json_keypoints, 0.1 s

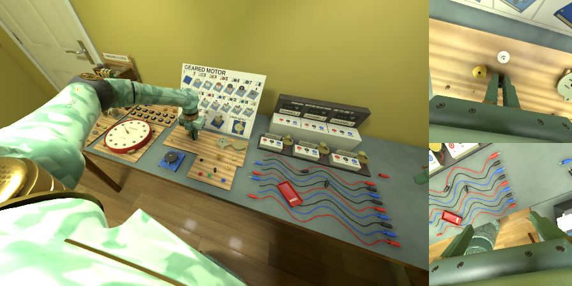R 519 -355 232, 0 0 -100, 0 -100 0, 110. L 533 374 21, 0 0 -100, 17 -99 0, 10. Base. Camera 148 39 529, 58 33 -74, 49 -87 0
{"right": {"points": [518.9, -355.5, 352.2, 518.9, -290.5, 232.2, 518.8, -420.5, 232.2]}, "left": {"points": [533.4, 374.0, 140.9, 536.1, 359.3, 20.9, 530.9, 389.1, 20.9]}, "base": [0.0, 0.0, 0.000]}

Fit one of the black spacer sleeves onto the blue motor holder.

{"right": {"points": [518.7, -355.5, 352.2, 518.7, -290.4, 232.3, 518.7, -420.4, 232.2]}, "left": {"points": [531.6, 373.8, 154.3, 533.4, 364.2, 34.3, 530.0, 383.9, 34.4]}, "base": [0.1, 0.0, 0.000]}
